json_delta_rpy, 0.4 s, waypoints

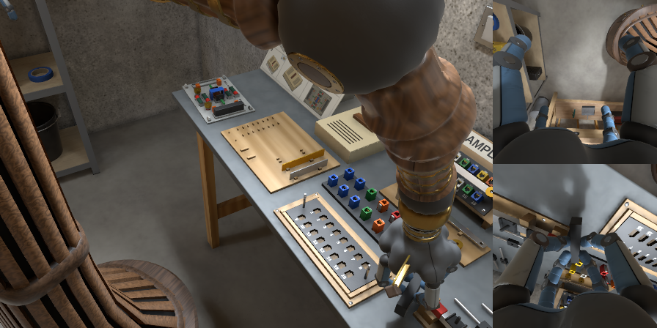R 258 -787 69, 13 -15 -98, 74 67 0, 26, tips 0 -23 178, 24 2 178, 2 23 177, -23 -1 177. L 293 651 278, 0 0 -100, 39 -92 0, 195, tips 0 110 179, 110 0 179, 0 -110 179, -110 0 179. Base. Camera -300 -780 788, 61 43 -66, 57 -82 0

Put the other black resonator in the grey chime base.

{"right": {"position": {"x": 34.1, "y": 70.0, "z": 42.5}, "rotation": {"roll": 0.2, "pitch": 0.2, "yaw": -1.6}, "grip": 0.06, "thumb": {"thumb_x": 0.0, "thumb_y": 8.6, "thumb_z": -4.3}, "index": {"index_x": -13.0, "index_y": -7.1, "index_z": -6.9}, "middle": {"middle_x": -3.5, "middle_y": -12.0, "middle_z": -6.0}, "ring": {"ring_x": 10.0, "ring_y": 5.0, "ring_z": -5.0}}, "left": {"position": {"x": -0.2, "y": 1.1, "z": -0.6}, "rotation": {"roll": -0.1, "pitch": 0.0, "yaw": 0.0}}}
